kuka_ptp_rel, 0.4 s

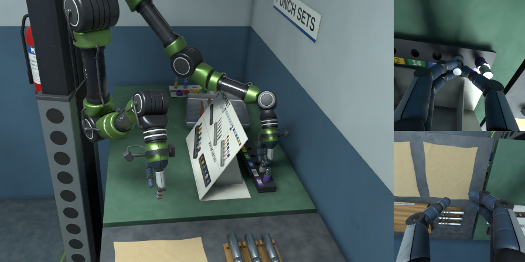R joints 44 -7 138 -15 -94 -162, 307 -479 1097, 0 0 -100, -37 93 0, 34, tips 0 -26 146, 12 25 147, -12 25 147. L joints -19 36 45 35 -62 116, 649 -37 907, -3 3 -100, 29 -96 -3, 6, tips 0 11 145, 12 -12 145, -12 -12 147. Torso joints 759. Base. Camera 453 -1310 1798, -5 85 -52, 100 8 4

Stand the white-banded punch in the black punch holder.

R: GRIP(34.3)
L: PTP_REL {A1 0.01, A2 -0.05, A3 -0.02, A4 0.02, A5 0.05, A6 -0.05}
L: GRIP(10.2)
L: SET_thumb({thumb_x 0.0, thumb_y 17.5, thumb_z 6.9})
L: SET_index({index_x 0.0, index_y -14.2, index_z 5.1})
L: SET_middle({middle_x 0.0, middle_y -17.2, middle_z 6.3})
